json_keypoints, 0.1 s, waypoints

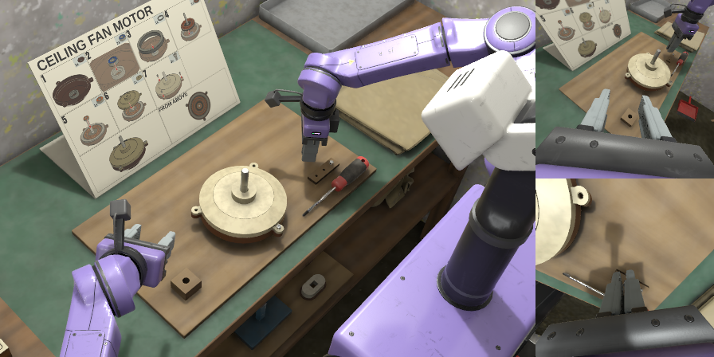R 493 -300 895, 0 0 -100, 66 -75 0, 8. L 484 132 1026, 40 -73 -55, -87 -49 1, 46. Base. Camera -27 532 1924, 39 -53 -75, -74 -66 8
{"right": {"points": [492.8, -299.2, 1014.6, 483.7, -289.0, 894.5, 502.2, -310.3, 894.6]}, "left": {"points": [436.3, 219.3, 1092.7, 455.6, 115.7, 1026.6, 513.2, 147.8, 1026.0]}, "base": [0.0, 0.0, 0.000]}

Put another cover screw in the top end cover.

{"right": {"points": [542.8, -216.6, 1062.3, 533.6, -207.8, 942.3, 552.2, -226.3, 942.4]}, "left": {"points": [436.3, 218.5, 1093.4, 455.9, 115.4, 1026.5, 513.3, 147.8, 1025.9]}}
